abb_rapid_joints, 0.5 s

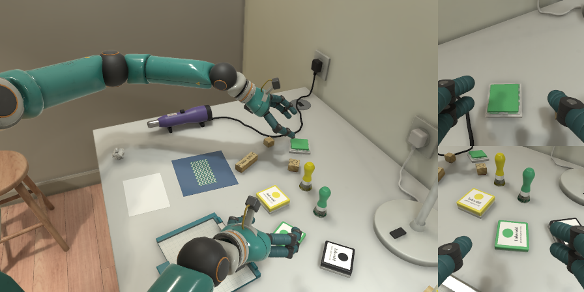R joints 104 35 -72 80 65 -29 99, 656 153 104, 45 73 -52, 88 -45 13, 78, tips 0 -48 146, 12 46 146, -12 47 147. L joints 58 80 -24 76 -114 38 -80, 710 538 102, 80 7 -60, -1 -99 -12, 73, tips 0 46 145, 12 -44 147, -12 -45 147. Torso joints 352. Camera 611 -305 658, -10 79 -61, 99 12 -1
T_ROB_R: MoveAbsJ [103.7,35.0,-71.7,79.8,64.9,-28.9,98.7], vmax, fine, tool0;
T_ROB_R: g_MoveTo 77.9;
T_ROB_R: Set_thumb [0.0,-48.2,145.7];
T_ROB_R: Set_index [11.5,46.3,146.4];
T_ROB_R: Set_middle [-11.5,47.3,146.5];
T_ROB_L: MoveAbsJ [57.7,80.4,-24.4,76.2,-114.1,38.5,-80.2], vmax, fine, tool0;
T_ROB_L: g_MoveTo 73.0;
T_ROB_L: Set_thumb [0.0,45.6,145.4];
T_ROB_L: Set_index [11.5,-43.8,146.8];
T_ROB_L: Set_middle [-11.5,-45.1,147.0];
Set_torso [352.2];

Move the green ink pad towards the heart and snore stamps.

T_ROB_R: MoveAbsJ [103.7,35.0,-71.7,79.8,64.8,-29.0,98.8], vmax, fine, tool0;
T_ROB_R: g_MoveTo 77.7;
T_ROB_R: Set_thumb [0.0,-48.6,145.9];
T_ROB_R: Set_index [11.5,45.9,146.4];
T_ROB_R: Set_middle [-11.5,47.1,146.8];
T_ROB_L: MoveAbsJ [55.4,83.5,-23.0,80.8,-114.0,39.3,-76.8], vmax, fine, tool0;
T_ROB_L: Set_thumb [0.0,46.2,145.4];
T_ROB_L: Set_middle [-11.5,-44.9,147.0];
